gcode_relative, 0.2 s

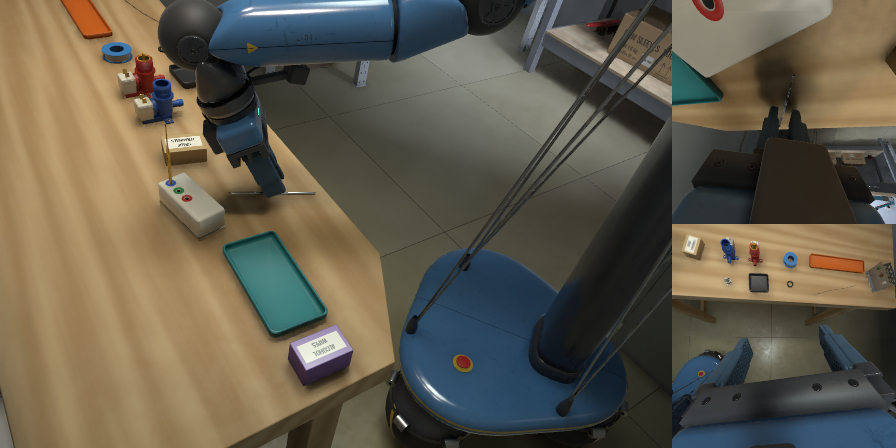R 640 50 248, 41 34 -85, 87 -42 25, 94. L 464 447 25, -37 -21 -91, 51 -86 0, 18. Camera 217 988 514, 19 -71 -68, -92 -38 13

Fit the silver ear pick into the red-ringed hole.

T2 G91 G1 X-1.2 Y0.1 Z-5.1
